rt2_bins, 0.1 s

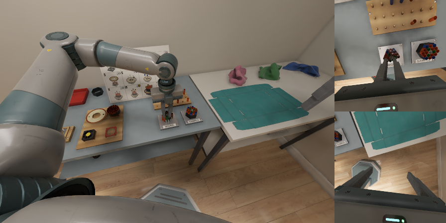R 447 -434 265, 0 0 -100, 0 -100 0, 128. L 492 85 65, 0 0 -100, 41 -91 0, 20. Base. Head 11 49. Camera 131 13 512, 64 12 -75, 19 -98 0

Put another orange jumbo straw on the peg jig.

0 128 128 128 128 128 128 0 138 127 133 128 128 128 215 128 128 128 128 128
